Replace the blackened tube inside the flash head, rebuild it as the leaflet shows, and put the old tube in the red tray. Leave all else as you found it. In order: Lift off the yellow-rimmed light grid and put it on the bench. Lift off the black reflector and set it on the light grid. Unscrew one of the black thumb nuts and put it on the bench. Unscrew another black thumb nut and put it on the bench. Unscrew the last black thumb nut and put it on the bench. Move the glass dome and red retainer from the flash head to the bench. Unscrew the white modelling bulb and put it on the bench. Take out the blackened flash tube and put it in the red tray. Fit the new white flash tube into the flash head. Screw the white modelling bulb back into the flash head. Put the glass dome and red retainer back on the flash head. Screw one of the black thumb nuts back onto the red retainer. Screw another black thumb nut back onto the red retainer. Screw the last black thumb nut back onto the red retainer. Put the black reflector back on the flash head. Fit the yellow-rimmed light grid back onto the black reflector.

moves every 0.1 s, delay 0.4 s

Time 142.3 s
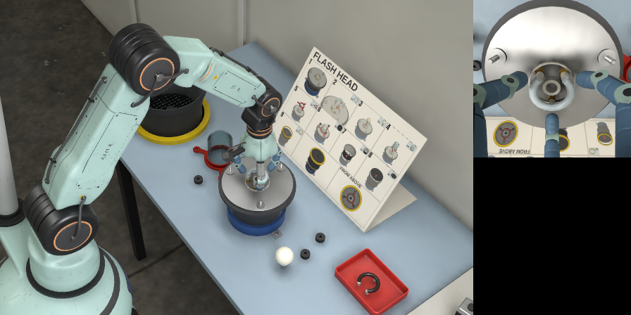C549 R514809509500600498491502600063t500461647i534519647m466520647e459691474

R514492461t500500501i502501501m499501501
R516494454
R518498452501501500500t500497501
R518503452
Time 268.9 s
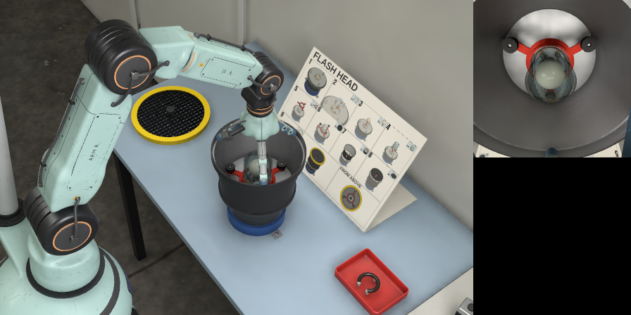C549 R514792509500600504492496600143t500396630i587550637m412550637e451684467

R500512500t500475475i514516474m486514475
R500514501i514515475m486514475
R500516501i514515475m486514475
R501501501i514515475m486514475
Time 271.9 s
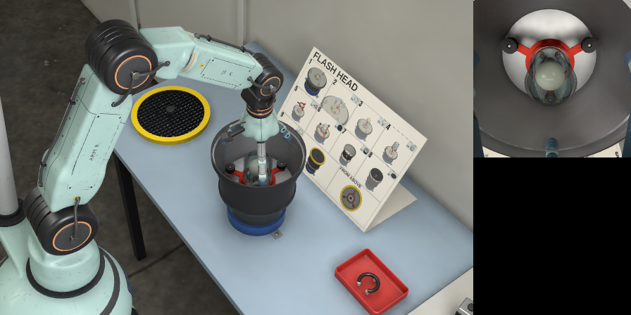C549 R514792509500600504492496600143t500415646i574542645m427542646e451685467

R500478500t500512500i489494500m511494500
R499475501t500511500m510494500
R497479503t500509500i491495500m509495500
R491485513t500506500i490495500m509495500
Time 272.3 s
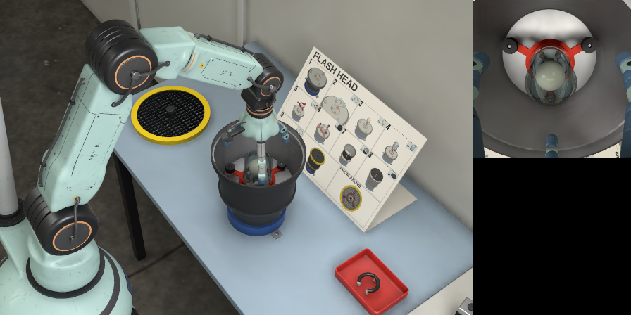C549 R514791509500600504492496600143t500420647i570540647m430540647e451684467

R484491525t500505500i490494500m510495500
R477495535499499500500t500505500i490495500m509495500
R473498539t500506500i490494500m509494500
R471500541500500500500t500507500i490494500m509494500
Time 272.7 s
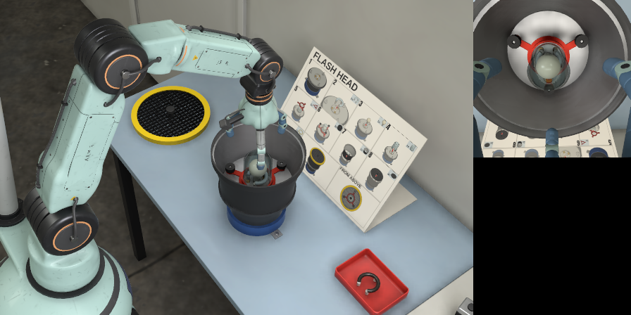C549 R512781511501600504492496600117t500433647i557533647m443533647e447682465

R472501540t500508500i490494500m510494500
R472502540t500509500i490494500m510494500
R472504540t500509500i490494500m510494500
R472505540500500500500t500508500i489494500m511494500
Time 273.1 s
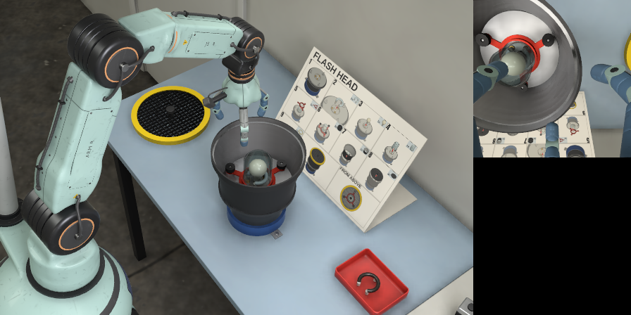C549 R501780528501600502491498600095t500440647i545526647m454526647e444683470

R471505541t500509500i489494500m511494500
R471507541t500512500i490494500m511494500
R472508541t500512500i495497500m505497500
R473510540500500501500t500513500i496497500m505497500
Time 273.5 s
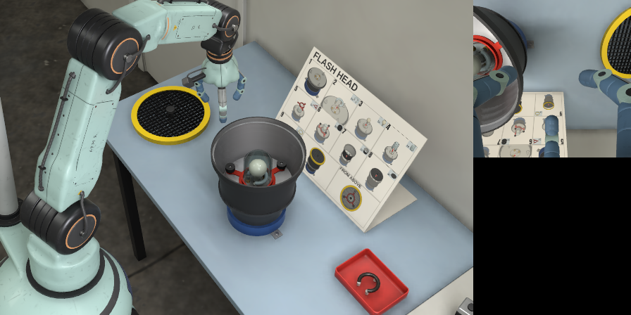C549 R489781545501600502491498600070t500451647i534519647m465520647e443685478

R472512540t500507499i498499499m502499499
R472515539t500509497i486492495m515492495
R473518538t500505500i499500500m501499500
R475521536t500511497i488493495m512493495
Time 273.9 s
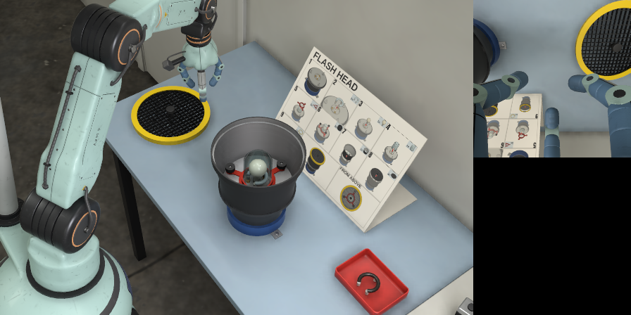C549 R476785563501600501492499600047t500465647i525515647m474515647e442690489

R475525536500499500500t500501501i506503502m494503502
R477530534
R479534530
R482538525
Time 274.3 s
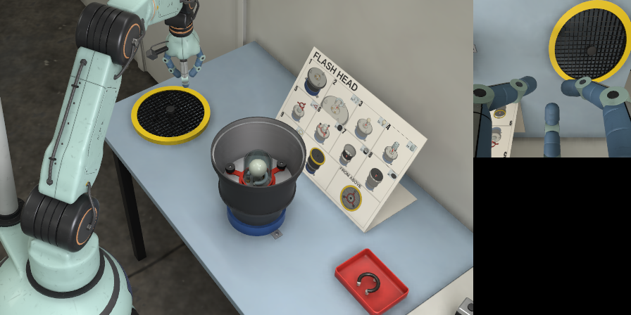C549 R464792580500600501492499600030t500474646i518511645m481511645e440699502

R486542521
R490544515
R493543509500500500500
R497535505
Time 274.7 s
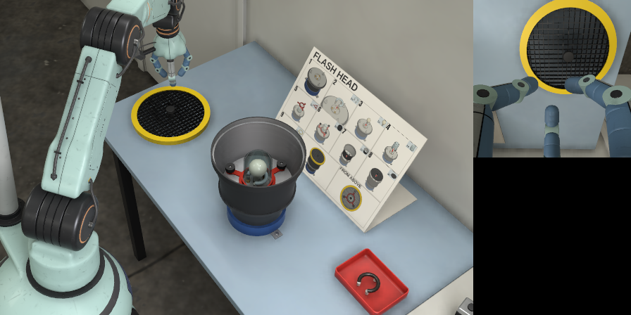C549 R455807593500600500491500600037t500473646i523513646m477513646e437711515

R499524502
R500512500
hold
hold
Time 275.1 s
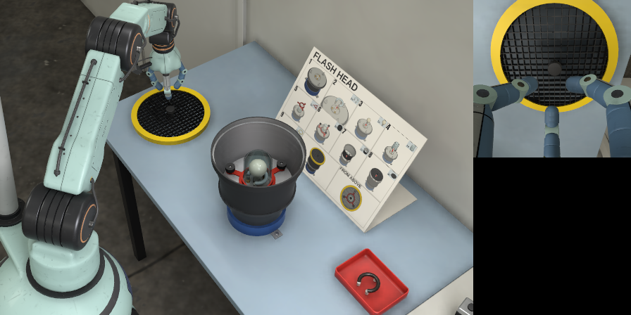C549 R452824598500600499491501600038t500473646i523513646m477513647e437723522

hold
R500508500
R500517501
R500524501
R500526501t500504500i496498500m504498500
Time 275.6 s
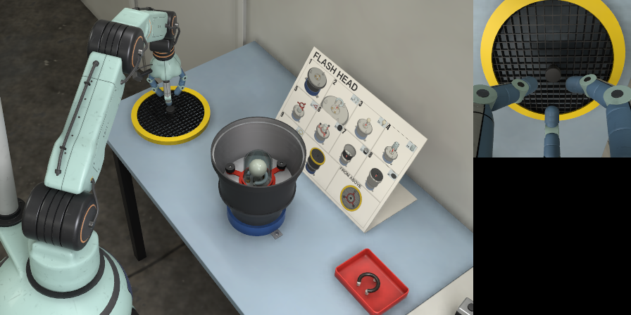C549 R452827598500600500491500600038t500473646i523513646m477513647e437724523

R500523500
R500515500t500504500i496498500m504498500
R500508500t500504500i496498500m504498500
Rt500504500i496498500m504498500
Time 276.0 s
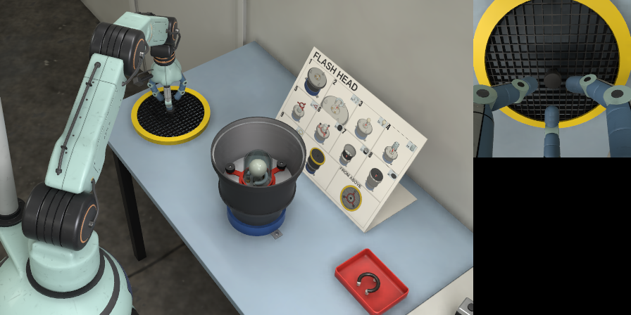C549 R451835598500600500491500600038t500473646i523513646m477513647e438729526

Rt500504500i496498500m504498500
Rt500504500i496498500m505497500
Rt500504500i496497500m501500500
Rt500503499i495497498m505497498
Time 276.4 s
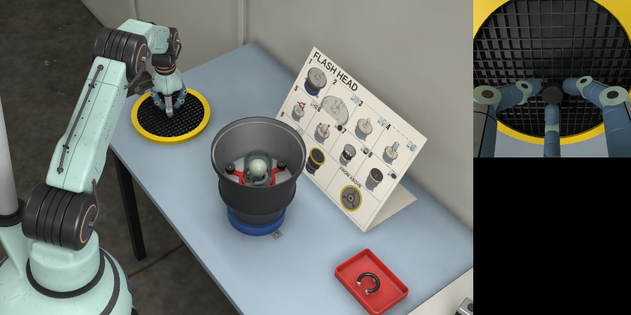C549 R452841598500600500491500600028t500478646i519511647m481511647e438732527

R500499500t500510495i485491491m515491491
R500494500t500517490i477487484m524486484
R500486500t500514492i482490488m520489488
R500474499t500513493i483490489m519490489
R501462498t500513494i483490490
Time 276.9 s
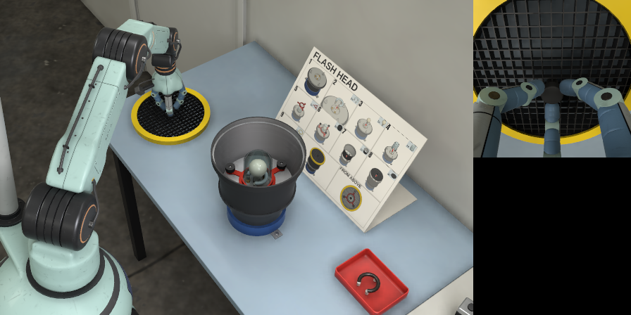C549 R452841598500600500491500600021t500482646i515509647m484509647e438732526

R503452497t500514493i482489489m520489488
R505448493t500516492i479488487m522488486
R508446489t500518491i477487485m524486484
R510448485t500519490i476486484m525486483
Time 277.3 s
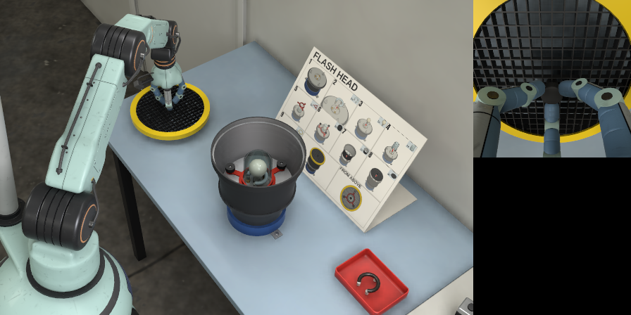C549 R452830598500600500491500600019t500482645i515508646m485509646e437725524

R513451481
R517453477
R520457472
R522462468
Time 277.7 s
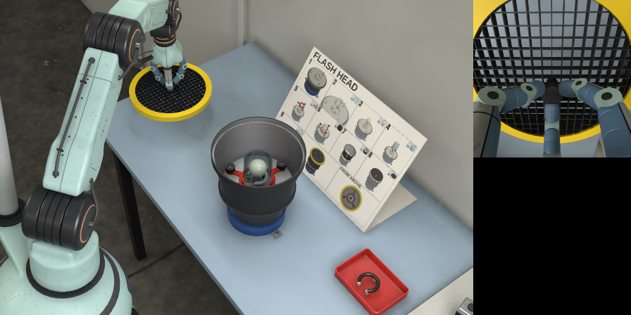C549 R455808593500600500491500600019t500483646i515508646m485508646e437712515

R524467465
R526471463
R528475461
R530478458
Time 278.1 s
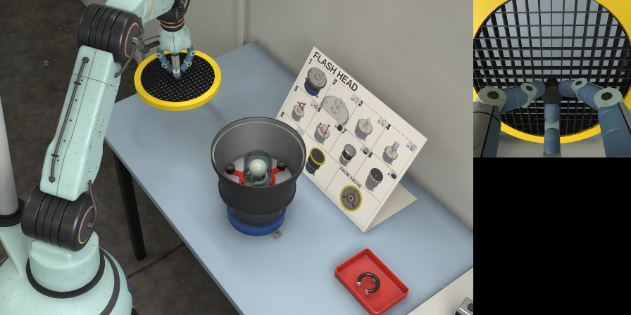C549 R463789581500600501491499600019t500483646i515508646m485509646e439699502

R529483458
R530486457
R531489456
R531491455
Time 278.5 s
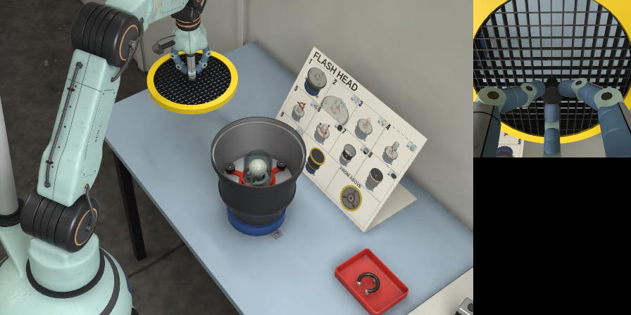C549 R475778564500600501491499600019t500483645i515508646m485509646e441690488

R530493456
R531495455
R532497455
R532498455
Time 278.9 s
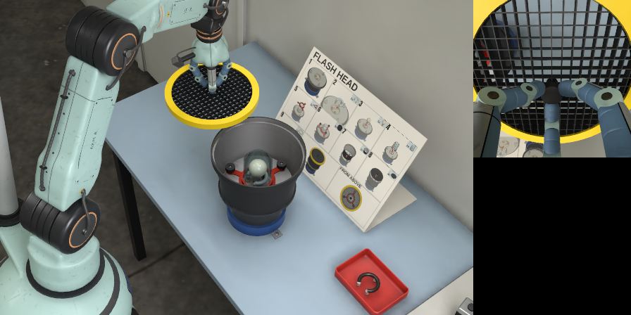C549 R489773545500600501491499600019t500483646i515508646m485509646e442684476

R531500455
R529501458
R525503464499500500500
R518506473
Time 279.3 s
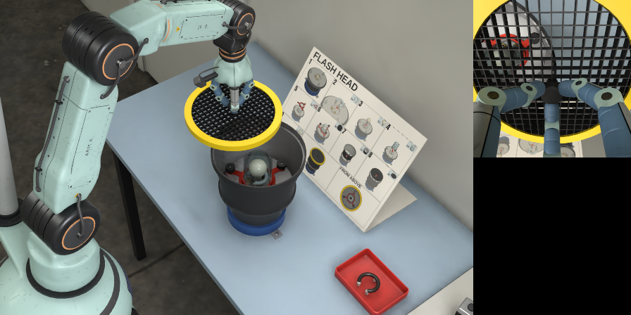C549 R503772525500600501491499600019t500483645i515508646m485509646e443681468

R510511486
R504512495
R500507500
R499502500
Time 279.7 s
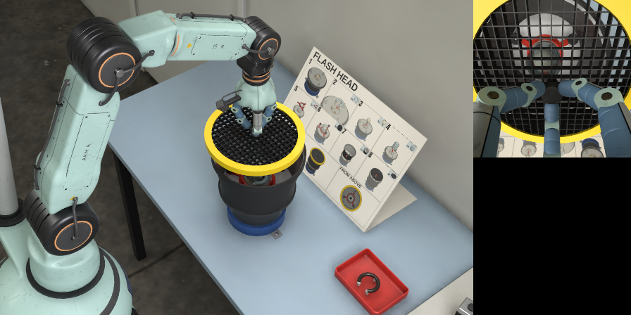C549 R513773510500600500491500600019t500483646i515508646m485509646e445681464

R500500500
hold
hold
hold
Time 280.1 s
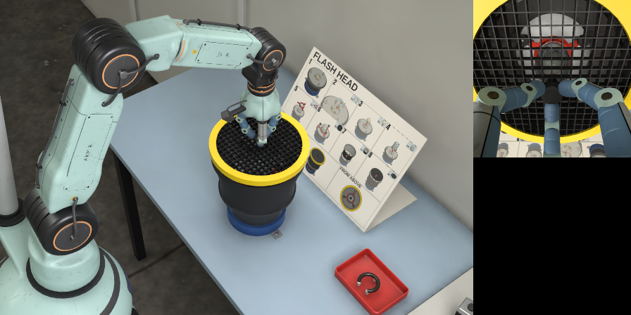C549 R514777508500600500491500600019t500483646i515508646m485509646e446682465

R499501501
R499502501
R499503501
R499505500
R500506500
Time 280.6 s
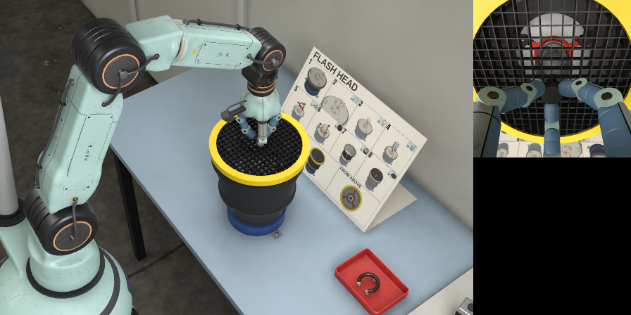C549 R514777508500600500491500600019t500483646i515508646m485509646e447682465

R500505500
R500504500
R500505500
R500505500
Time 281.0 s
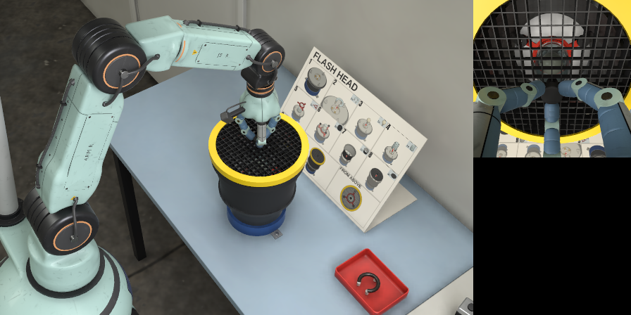C549 R514779509500600500491500600019t500483646i515508646m485509646e447682465

R500505500
R500505500
R500505500
R500505500
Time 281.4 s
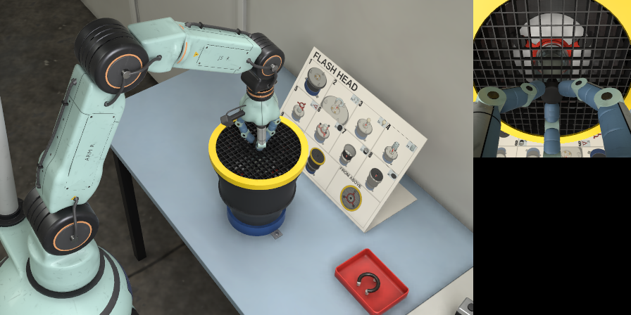C549 R514781509500600500491500600019t500483646i515508646m485509646e448683466

R500505500
R500505500
R500506500
R500499500
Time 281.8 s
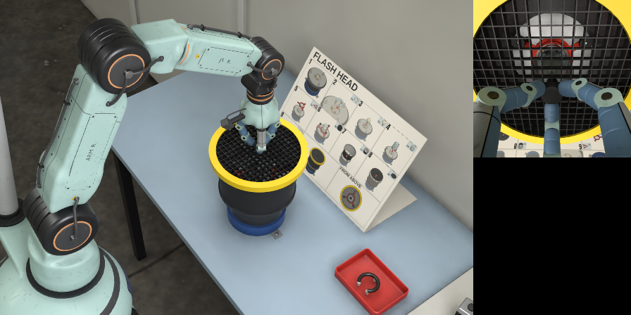C549 R514784509500600500491500600019t500483646i515508646m485509646e449683466

hold
hold
hold
hold
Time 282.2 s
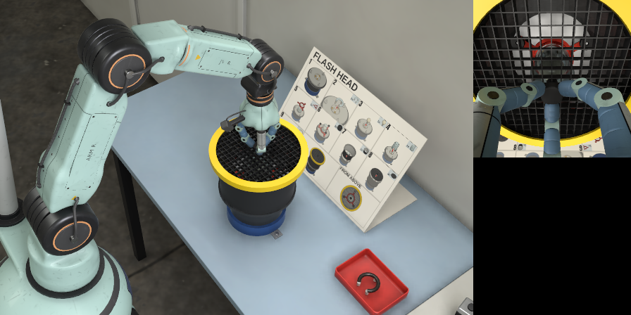C549 R514784509501600500491500600019t500483645i515508646m485509646e449683466

hold
R500500500t500511495i486492492m514491492
Rt500501500i498499500m501499500
Rt500498500i502501500m498501500
Rt500496500i503502500m497502500
R500500500t500496499i503502499m497502499
hold
Rt500498500i503502500m497502500
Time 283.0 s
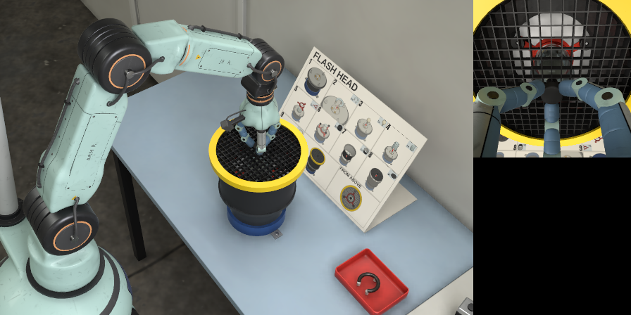C549 R514784509501600500491500600022t500481646i516509647m484509646e449683466

Ri503502501
Rt500498501m498501501
R501499499500501500500
hold
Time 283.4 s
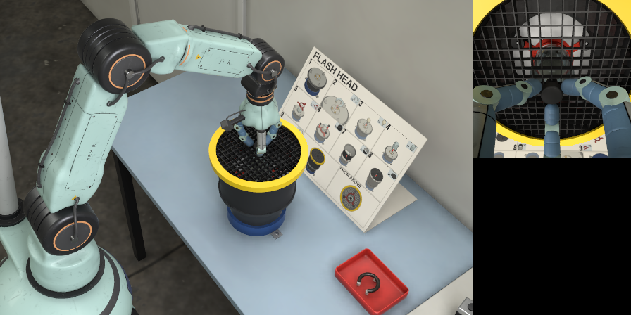C549 R514784509500600500491500600030t500477645i519511646m480511646e449683466

hold
hold
Rt500496501i504502501m497502501
Rt500476505i521512504m480512504
Rt500447500i547527499m453527499
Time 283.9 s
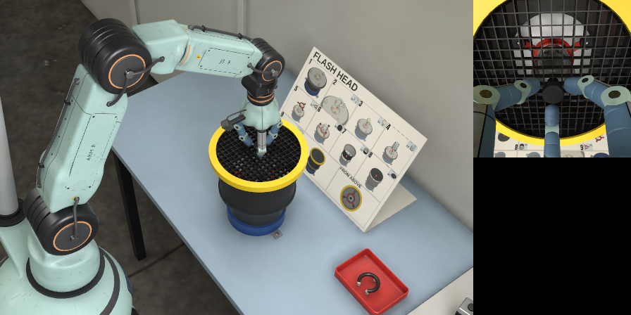C549 R514784509500600500492500600033t500475646i521512647m479512647e449683466

Rt500431487i562536487m438536487
Rt500441478i556533478m443533478
Rt500464480
hold
Rt500490492
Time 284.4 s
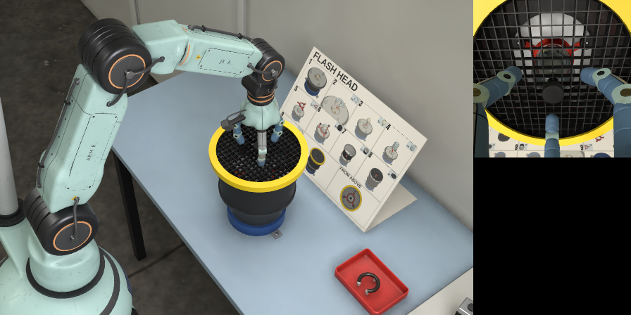C549 R514784509500600500492500600125t500428648i560535649m440535649e449683466

Rt500492493i502501498
Rt500498497
R500502500
R500503500
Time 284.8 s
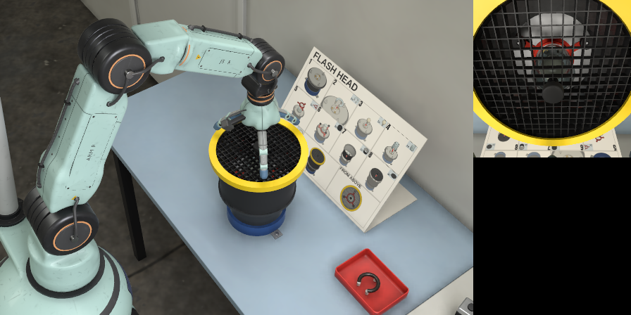C549 R514784509500600500492500600143t500393630i594555629m405555629e449683466

R500505500
R500506500
R500506500
R500505500
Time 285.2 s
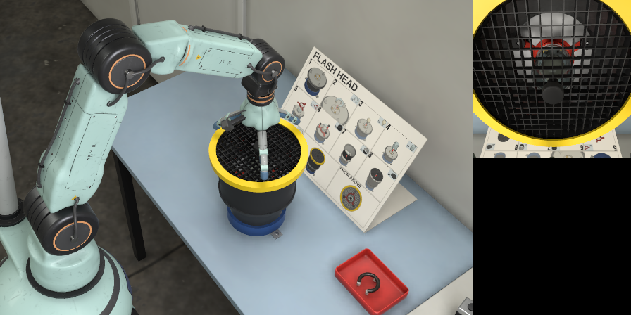C549 R514784509500600500492500600143t500391627i595555629m405555629e449683466

R500505500
R500506500
R500506500
R500505500
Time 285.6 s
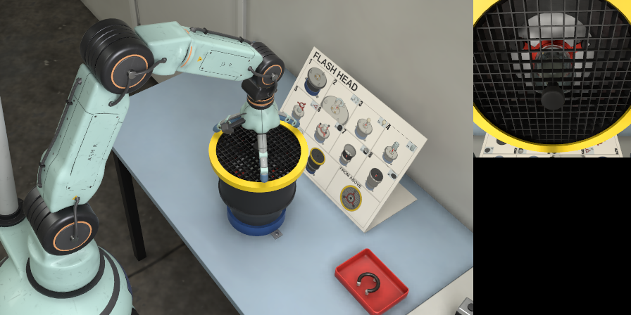C549 R514787509500600500492500600143t500391627i595555629m405555629e450684467

R500505500
R500506500
R500507500
R500509500
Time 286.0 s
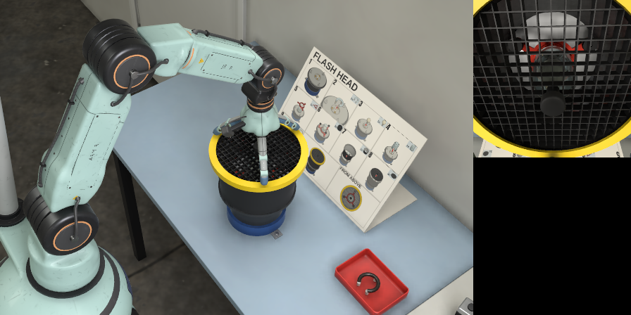C549 R514789509500600500492500600143t500391627i595555629m404555629e451684468

R499511500m501499501
R499512500499500500500
R500514500i499498501m503498502
R500515500
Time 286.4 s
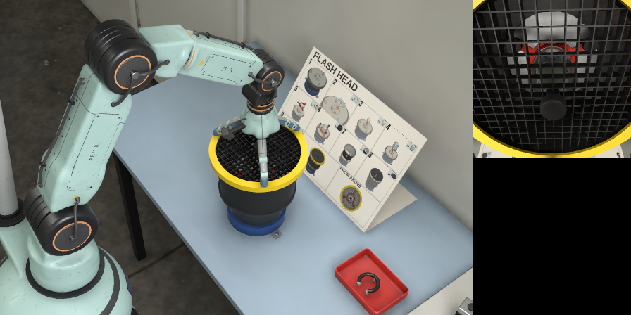C549 R514790509500600501492499600143t500391627i596556628m403556627e451685468

R500500501500500500500
Rm503498502
hold
R499503499m500499500
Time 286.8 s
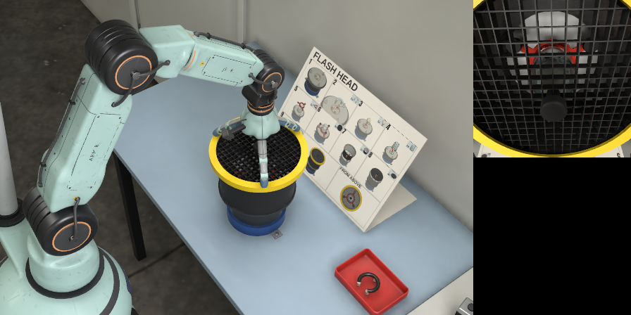C549 R514791509500600501492499600143t500391627i597556627m404556628e452685468

hold
Ri501501499m499500499
R499501499
R498492499498500500500m499500499
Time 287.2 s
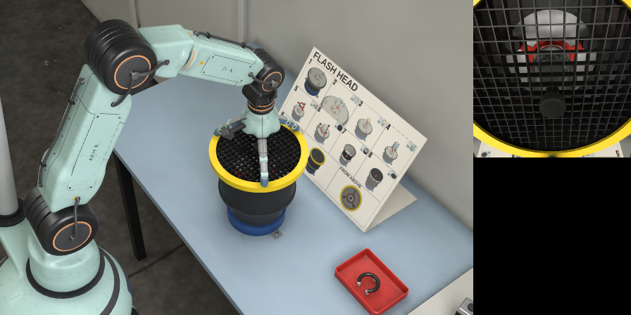C549 R515790509500600502492498600143t500391627i595554629m406554630e451685467

R497482498
R495472497m498501498
R492468494
R489468491m498502498
R485471489
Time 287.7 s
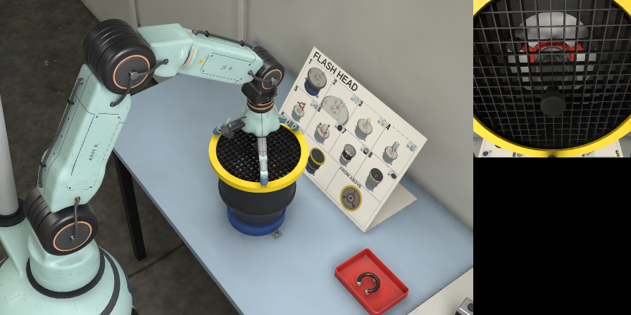C549 R514786508501600500492500600143t500391627i595555629m406553630e449683466

R481474487
R478477485
R476480483
R473483481
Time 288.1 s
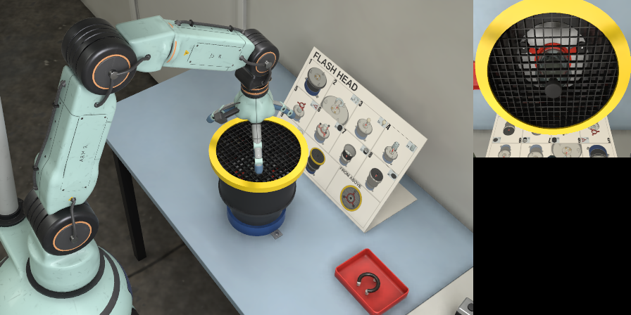C549 R509773505501600500492500600143t500391627i595555629m405555629e441679461

R470485479
R471488480
R477492484
R485496490
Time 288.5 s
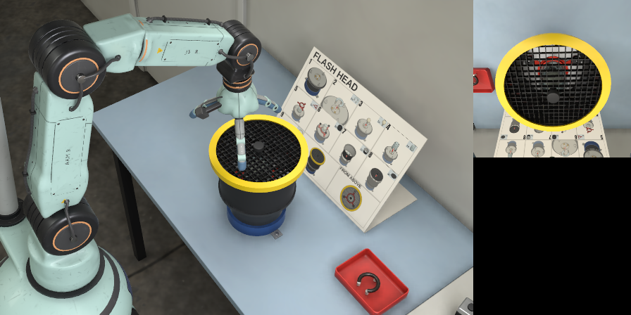C549 R498764497501600501492500600143t500391627i595555629m405555629e428675453

R493498495
hold
hold
hold
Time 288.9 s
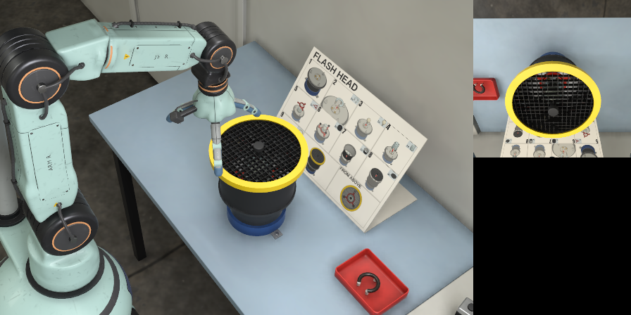C549 R488760490501600501492500600143t500391627i595555629m405555629e417673446

hold
hold
hold
hold
